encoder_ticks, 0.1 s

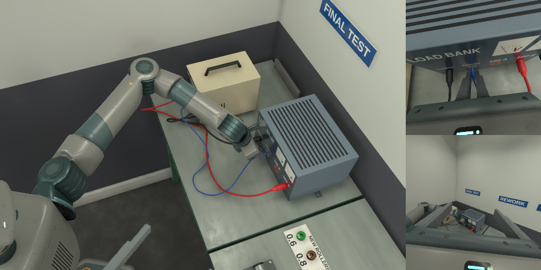R joints 86 21 -19 128 -103 79 40, 464 6 582, 40 91 -7, 91 -41 -6, 128. L joints 104 77 -112 105 -117 65 65, 620 590 58, 44 24 -87, 49 -87 0, 13. Torso joints 603. Base. Camera 559 -203 1250, -11 57 -81, 98 18 -1
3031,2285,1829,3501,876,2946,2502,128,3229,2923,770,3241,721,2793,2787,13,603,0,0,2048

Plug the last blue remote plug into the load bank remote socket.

3030,2284,1828,3500,876,2945,2500,128,3224,2913,771,3219,716,2777,2782,0,603,0,0,2048
